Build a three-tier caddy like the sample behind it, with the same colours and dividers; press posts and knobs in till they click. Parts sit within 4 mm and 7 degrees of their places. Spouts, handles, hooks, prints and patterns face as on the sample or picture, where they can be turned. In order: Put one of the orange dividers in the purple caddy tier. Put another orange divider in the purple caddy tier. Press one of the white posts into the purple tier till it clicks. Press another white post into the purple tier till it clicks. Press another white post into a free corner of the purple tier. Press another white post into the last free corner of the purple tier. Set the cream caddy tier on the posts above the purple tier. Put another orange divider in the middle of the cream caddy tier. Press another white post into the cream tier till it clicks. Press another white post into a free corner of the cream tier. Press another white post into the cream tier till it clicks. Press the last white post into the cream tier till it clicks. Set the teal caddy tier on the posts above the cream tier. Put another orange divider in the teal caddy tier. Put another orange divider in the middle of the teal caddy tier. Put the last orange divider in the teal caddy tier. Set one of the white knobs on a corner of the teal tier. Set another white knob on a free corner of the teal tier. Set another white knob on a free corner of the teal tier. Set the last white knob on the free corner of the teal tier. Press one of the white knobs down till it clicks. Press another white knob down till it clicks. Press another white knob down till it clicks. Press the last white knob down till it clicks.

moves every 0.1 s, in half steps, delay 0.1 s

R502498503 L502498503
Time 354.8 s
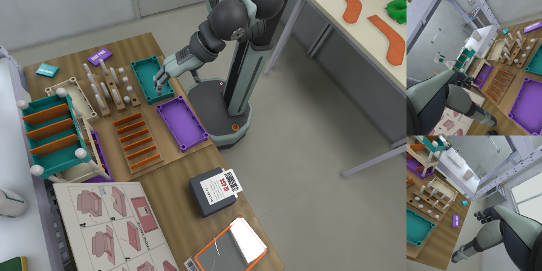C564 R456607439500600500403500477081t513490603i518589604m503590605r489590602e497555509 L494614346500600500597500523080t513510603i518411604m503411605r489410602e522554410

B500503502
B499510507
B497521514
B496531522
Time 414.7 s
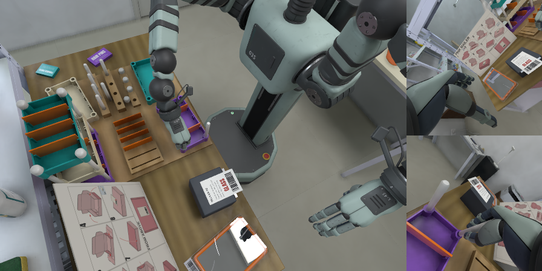C564 R497672332503600502546501411005t512529605i518548606m503546605r490541602e482593416 L575614272500600500584500554080t513510603i518411604m503411605r489410602e580554341

R501508497500500500500
R501510497
R500510500
R499508503
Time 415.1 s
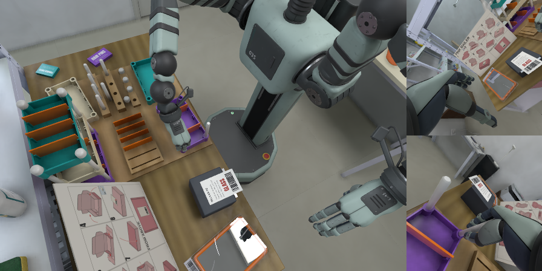C564 R497674331502600503545501411005t512529605i518548606m503546605r490541602e482595415 L575614272500600500584500554080t513510603i518411604m503411605r489410602e580554341

R500506504
R502504503
hold
R501500502
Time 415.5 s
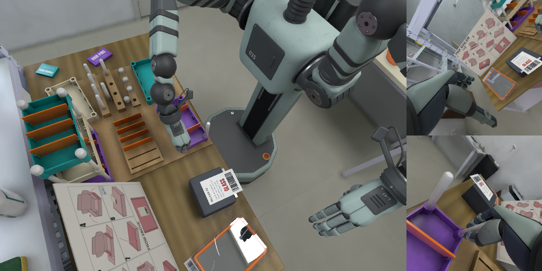C564 R497676331502600502545501411005t512529605i518548606m503546605r490541602e482595415 L575614272500600500584500554080t513510603i518411604m503411605r489410602e580554341

hold
Ri500492497
R502502503
R502508503t502510497
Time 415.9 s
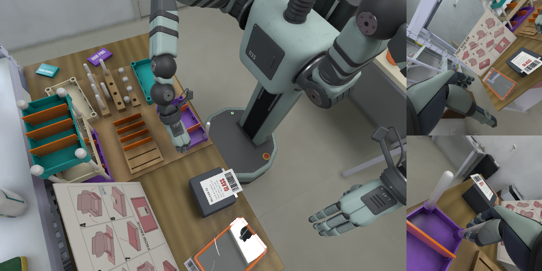C564 R497676331502600502545501411005t512529605i518547606m503546605r490541602e482595415 L575614272500600500584500554080t513510603i518411604m503411605r489410602e580554341

R500516504t501505499i499496499
R500522504t501500500i499500500m500501500
R501528506t500499500i499501500r500501500
R502530508i500501500
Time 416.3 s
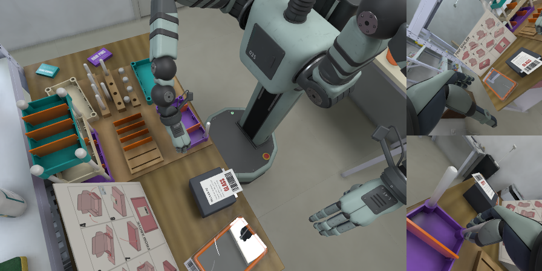C564 R497678331502600501545500411008t511527605i518548606m503546605r490541602e481597414 L576614272500600500584500554080t513510603i518411604m503411605r489410602e580553341

R502532508t501500500i500502500m500502500r500502500
R498530508t501500500i500502500m500502500r500502500
R496528509t501497499i500506500m500506500r500506500
Rt501494499i500509500m500509500r500512500
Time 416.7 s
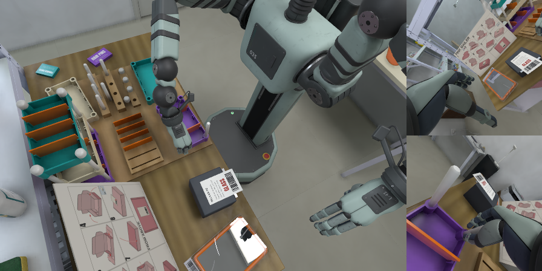C564 R498679331502600501546500411015t512524605i518552606m503550605r490545602e482597414 L576614272500600500584500554080t513510603i518411604m503411605r489410602e580554341

Rt501493499m500509500r500516501
Rt501496499r500511500
Rt500501500
hold
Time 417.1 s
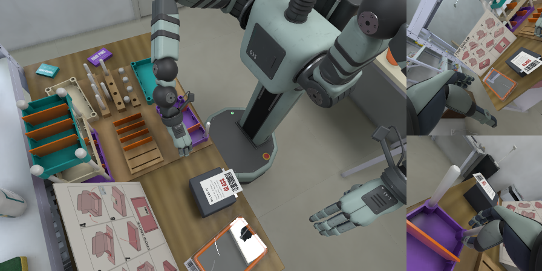C564 R498679331502600501546500411025t512520604i518558606m503558605r490558602e482597414 L576614272500600500584500554080t513510603i518411604m503411605r489410602e580554341

hold
R498510505
R499494503
R500482500
R501468502
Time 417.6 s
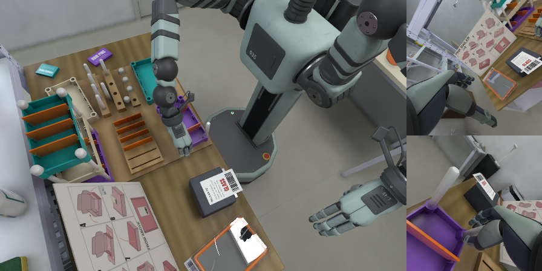C564 R498678331502600502545501411024t512521604i518558606m503558605r490558602e482596414 L575614272500600500584500554080t513510603i518411604m503411605r489410602e580554341

R504442503e503476514
R502420503
R499412503
R497418504
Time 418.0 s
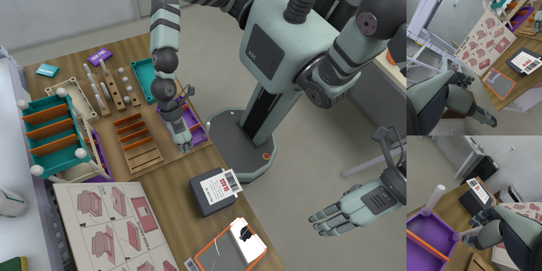C564 R498665331502600502545501411024t512521604i518558606m503558605r490558602e484589417 L575614272500600500584500554080t513510603i518411604m503411605r489410602e580554341

R489442513
R477466524
R456486545
R439496564498500501500
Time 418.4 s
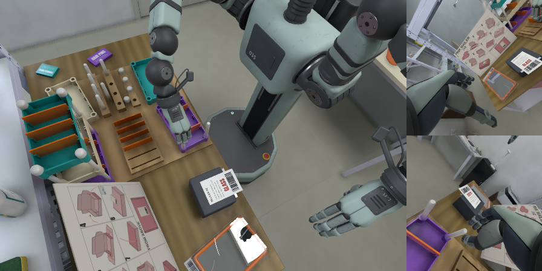C564 R495654334502600502545501411024t512521604i518558606m503558605r490558602e484584424 L575614272500600500584500554080t513510603i518411604m503411605r489410602e580554341

R427500575
R423500580
R422500578e481510561
R422500578
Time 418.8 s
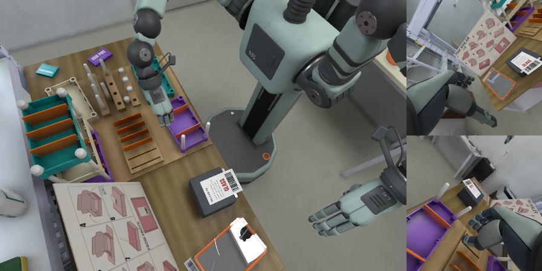C564 R479654349502600501545501411024t512521604i518558606m503558605r490558602e480584438 L575614272500600500584500554080t513510603i518411604m503411605r489410602e580554341

R422502578
R422500578
R422500578498500501500
R422500578
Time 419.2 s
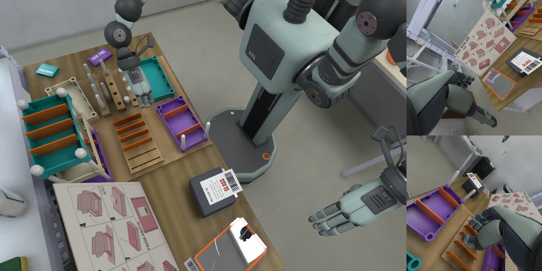C564 R462655366502600501545500411024t512521604i518558606m503558605r490558602e478586448 L575614272500600500584500554080t513510603i518411604m503411605r489410602e580554341

R422502578
R422500578501500502500
R422500578
R422500578
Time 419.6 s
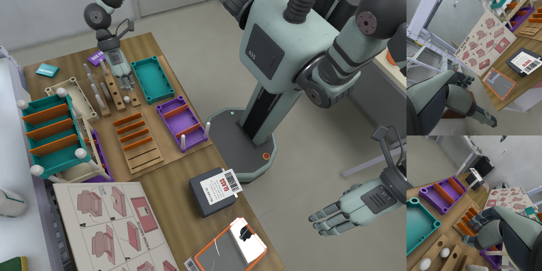C564 R445655382501600501545500411024t512521604i518558606m503558605r490558602e478587454 L575614272500600500584500554080t513510603i518411604m503411605r489410602e580554341

R422502578
R423500575499500503500
R426500573
R431502569
